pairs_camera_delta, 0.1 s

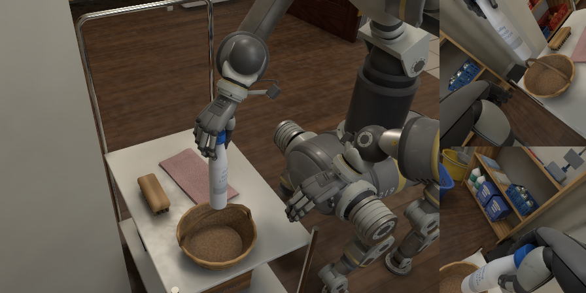R -3 7 883, -2 76 65, -65 48 -59, 26, tips 12 19 104, 18 58 106, 3 58 105, -10 52 103, -23 53 92. L 199 134 920, -2 77 64, 98 -12 18, 81, tips 13 10 103, 18 -89 104, 3 -90 105, -11 -90 102, -24 -88 86. Camera 1366, 2 -77 -64

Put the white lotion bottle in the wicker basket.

R: position x=+15 y=+13 z=-15 rotation rx=-0.2 ry=+0.0 rz=-0.1 grip=-15 thumb thumb_x=+2 thumb_y=+21 thumb_z=-7 index index_x=-2 index_y=-14 index_z=-4 middle middle_x=+0 middle_y=-8 middle_z=-2 ring ring_x=+0 ring_y=+0 ring_z=+0 little little_x=+0 little_y=+1 little_z=+0 | L: position x=+0 y=+0 z=+0
